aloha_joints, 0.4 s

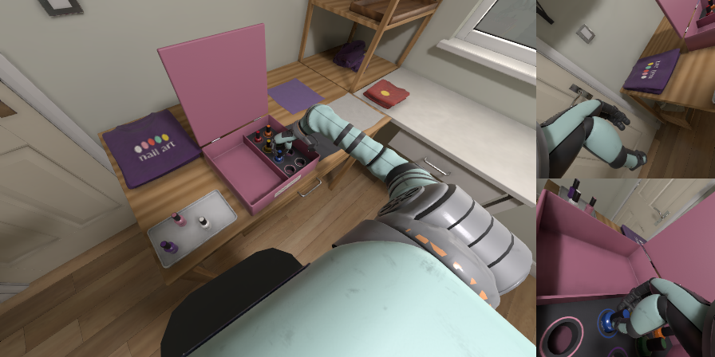R joints 14 56 -8 101 98 -76 -12, 453 -338 68, 1 1 -100, 67 74 1, 11, tips 13 27 105, 18 50 105, 4 51 105. L joints 14 92 -3 121 99 -68 42, 438 361 243, 0 0 -100, -97 26 0, 46, tips 13 -9 105, 17 -69 106, 4 -68 106. Torso joints 257. Base. Head -32 52. Camera 111 -39 590, 43 -32 -84, -52 -85 6
[0.242, 1.613, -0.050, 2.113, 1.725, -1.187, 0.739, 0.58, 0.013, -0.009, 0.105, 0.017, -0.069, 0.106, 0.004, -0.068, 0.106, 0.246, 0.976, -0.133, 1.760, 1.718, -1.332, -0.218, 0.13, 0.013, 0.027, 0.105, 0.018, 0.050, 0.105, 0.004, 0.051, 0.105, 0.257, 0.000, 0.000, 0.000, -0.555, 0.910]

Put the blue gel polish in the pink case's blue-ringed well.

[0.242, 1.613, -0.049, 2.113, 1.725, -1.187, 0.738, 0.57, 0.012, -0.010, 0.105, 0.017, -0.068, 0.106, 0.004, -0.069, 0.105, 0.246, 0.974, -0.134, 1.759, 1.715, -1.331, -0.219, 0.21, 0.013, 0.023, 0.105, 0.018, 0.053, 0.105, 0.004, 0.054, 0.106, 0.257, 0.000, 0.000, 0.000, -0.555, 0.910]
